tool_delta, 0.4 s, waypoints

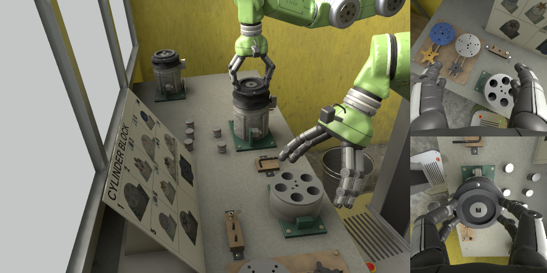R 109 438 916, 0 100 0, -100 0 -9, 73, tips 18 -45 146, 18 44 146, -18 44 146, -18 -45 146. L 180 439 471, -49 84 -24, -48 -3 87, 126, tips 18 74 147, 18 -74 147, -18 -74 147, -18 74 147. Base. Camera 637, -4 57 82, 100 8 0

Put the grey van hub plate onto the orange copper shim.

R500500516500500500485t500517498i500476497m500475496r500526497 L500500499500500500500 B500500500
